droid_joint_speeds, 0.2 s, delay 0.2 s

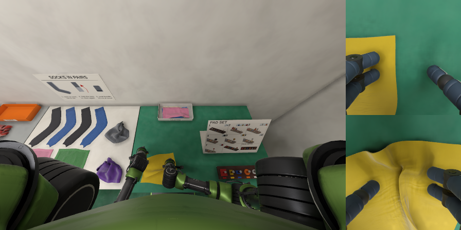R joints -76 -20 106 -38 -77 -100, 205 19 827, -2 0 -100, -100 -3 2, 58, tips 0 -38 145, 12 36 147, -12 37 147. L joints -15 -37 114 -32 -41 -133, 293 207 829, 8 2 -100, 97 24 8, 57, tips 0 38 145, 12 -37 146, -12 -36 147. Torso joints 738. Base. Head 0 58. Camera 100 0 1730, 53 0 -85, 0 -100 0

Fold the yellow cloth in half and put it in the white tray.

[0.02, 0.00, -0.07, -0.01, 0.07, 0.03, 0.54, 0.000, 0.000, 0.000, 0.000, 0.000, 0.000, 0.000, 0.000, 0.000, 0.01, 0.02, -0.05, -0.02, 0.03, 0.02, 0.54, 0.000, 0.000, 0.000, 0.000, 0.000, 0.000, 0.000, 0.000, 0.000, 0.000, 0.000, 0.000, 0.00, 0.00, 0.00]
